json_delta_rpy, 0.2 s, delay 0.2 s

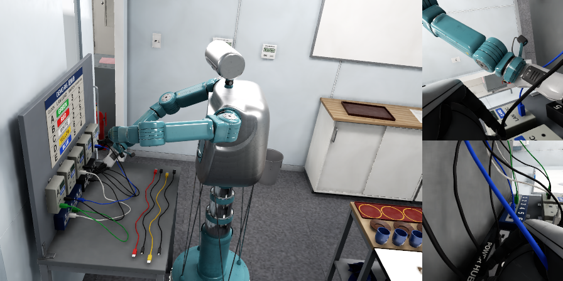R 633 -22 69, 73 -1 -68, 2 100 0, 5, tips 16 34 125, 16 63 126, 7 45 62. L 590 26 265, 80 -24 -56, 29 96 0, 1, tips 13 -35 125, 16 -57 126, 7 -45 62. Base. Camera 157 1579 1138, -4 -89 -46, -99 -1 10

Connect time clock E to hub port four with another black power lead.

{"right": {"position": {"x": -20.4, "y": 2.0, "z": 21.6}, "grip": 0.16, "thumb": {"thumb_x": -0.5, "thumb_y": -3.1, "thumb_z": 0.0}, "index": {"index_x": -0.1, "index_y": 2.7, "index_z": -0.5}, "middle": {"middle_x": 0.0, "middle_y": -1.0, "middle_z": 5.0}}, "left": {"grip": 0.00}}
